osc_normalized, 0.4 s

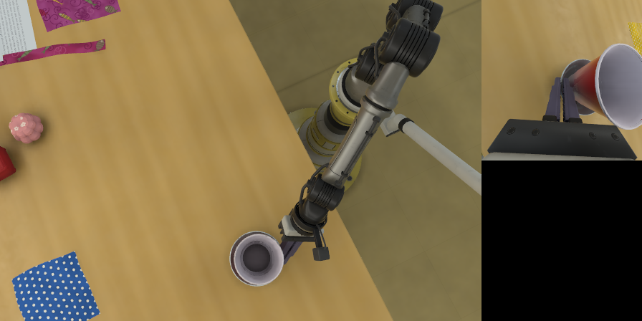R 397 293 60, 48 35 -80, 85 -42 32, 4. Camera 475 240 1125, -9 -17 -98, -90 43 0

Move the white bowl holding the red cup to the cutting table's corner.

[0.120, 0.174, -0.134, -0.002, -0.008, 0.025, 1.00]
